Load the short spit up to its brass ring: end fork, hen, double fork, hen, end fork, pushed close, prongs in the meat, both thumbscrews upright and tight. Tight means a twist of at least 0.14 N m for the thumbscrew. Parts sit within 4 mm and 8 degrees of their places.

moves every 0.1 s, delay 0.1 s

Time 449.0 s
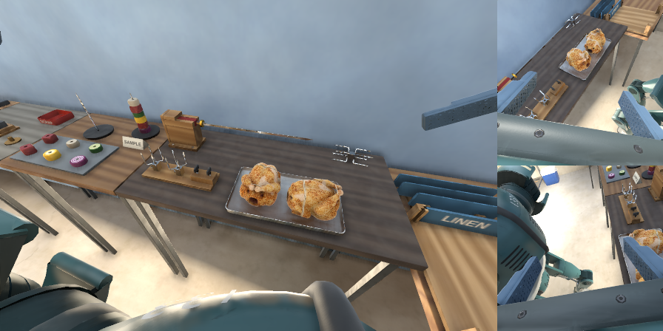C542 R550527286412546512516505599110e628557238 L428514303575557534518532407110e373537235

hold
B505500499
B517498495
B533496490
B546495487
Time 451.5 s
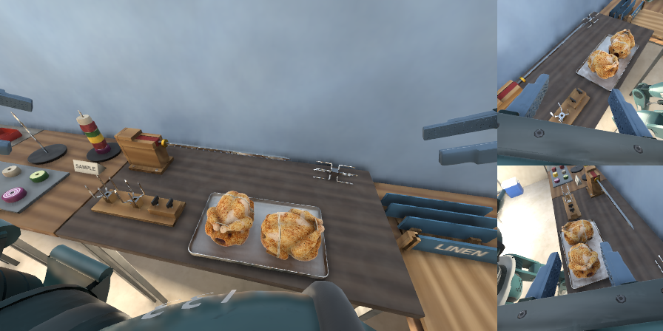C542 R567540307416546529534503594048e627562235 L416537312576554537528524407080e375544226

R530524538501511500500 L478543515496494497500
R530524539501511499500 L478543514496495498500
R531523539501511499500 L478543514496495498500
R531524539501511499500 L477544515496494497500
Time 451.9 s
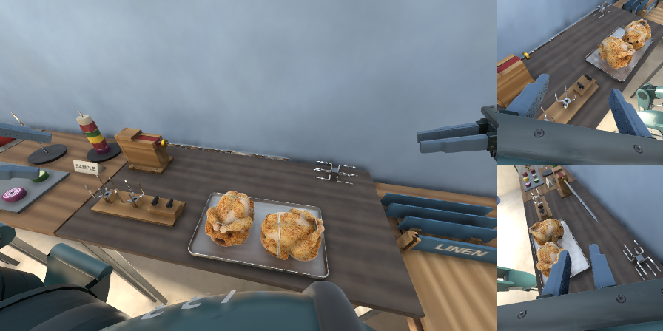C542 R580551324422546542548502587026e626565236 L407556318575552540536517408080e376547225

R530523538501510500500 L478543515496494497500e498508508
R527521534501509500500 L478543515496495497500e497509512
R523518529501508499500 L478543515496495497500e497509513
R516512520501506499500 L477544514496494498500e497509514
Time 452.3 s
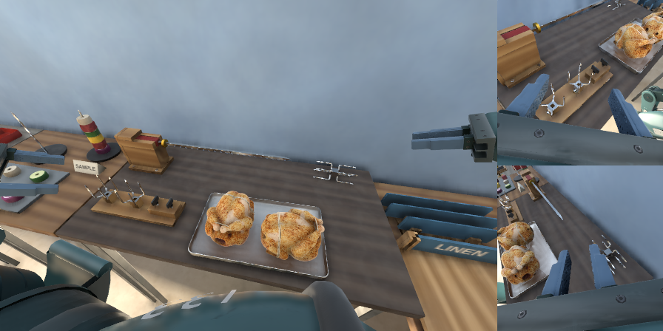C542 R592561338429546553560501580026e623567241 L398574324575551542544509411080e375550228

R510507512500504500500 L477543514496494498500
R505503506 L480538513496495498500
R502501503500501500500 L484532511497496498500
L489522507498497499500
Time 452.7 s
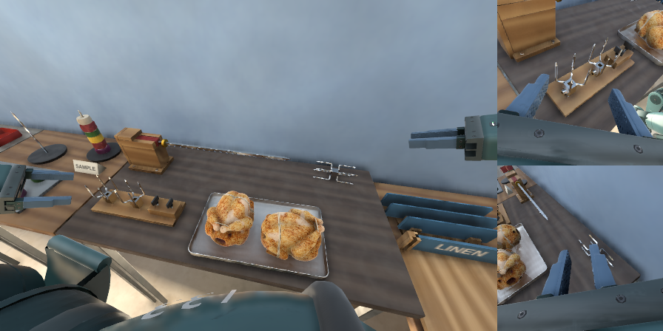C542 R596564343431546556563500577026e622567244 L389591330574550545551502414080e374553235

R500500500 L493513504499498499500
L496506502499499500500
L498503501
hold
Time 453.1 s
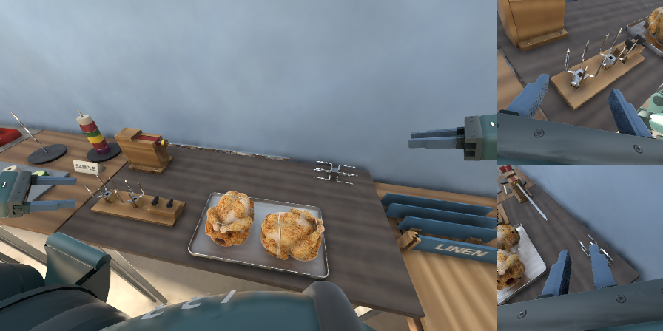C542 R596564343432546556564500577026e622567244 L386597332573550546553500415080e374555239

L500500500
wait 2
L503501502
L507503504
L514507507501499499500
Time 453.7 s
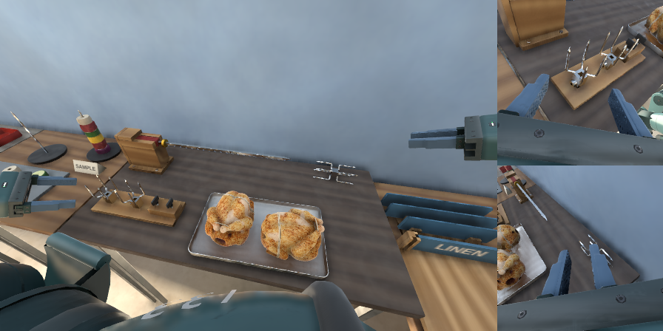C542 R596564343432546556564500577026e622567244 L386597333573550546553500415080e373555239

L518510509
L521512512
L522513513500499500490
L520512512
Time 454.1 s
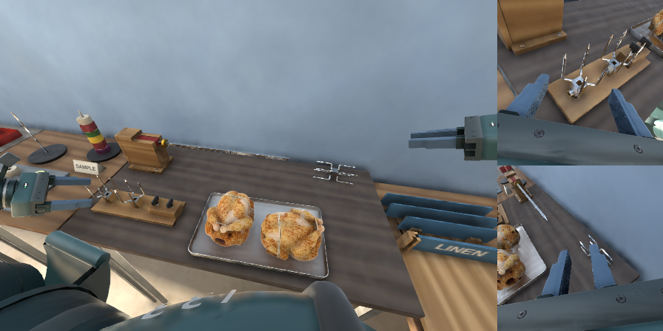C542 R596564343432546556564500577026e622567244 L393601336573549547554501416080e373556241

L515509509
L508505506e501506504
L504503503e501504501
L502501501
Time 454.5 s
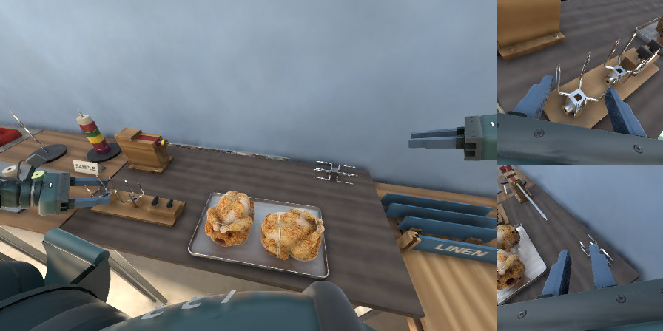C542 R596564343432546556564500577026e622567244 L400605340573549548555500416070e373557243

L501501500
hold
L500500500500500500477
hold
